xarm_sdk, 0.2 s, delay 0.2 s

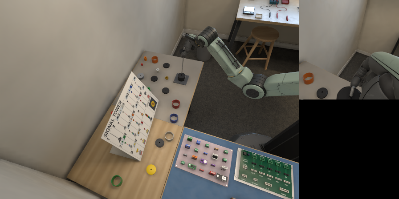R 546 -587 260, 40 -17 -90, -42 -91 -2, 28, tips 22 23 130, 22 87 130, 8 54 76, -14 51 68. Base. Camera 829 209 960, -2 -57 -82, -98 17 -9
arm.set_servo_cartesian([545.7, -587.1, 259.7, -178.8, -25.7, -25.5])
arm.set_gripper_position(207)
arm.move_thumb(21.9, 23.4, 129.9)
arm.move_index(22.1, 87.0, 130.4)
arm.move_middle(7.8, 54.2, 75.5)
arm.move_ring(-13.9, 51.0, 67.8)
base.move(0.0, 0.0, 0.0)

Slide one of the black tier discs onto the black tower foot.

arm.set_servo_cartesian([545.9, -587.4, 170.7, -178.8, -25.8, -25.5])
arm.set_gripper_position(96)
arm.move_thumb(21.9, 33.2, 126.7)
arm.move_index(23.3, 77.7, 127.3)
arm.move_ring(-13.8, 51.1, 67.7)
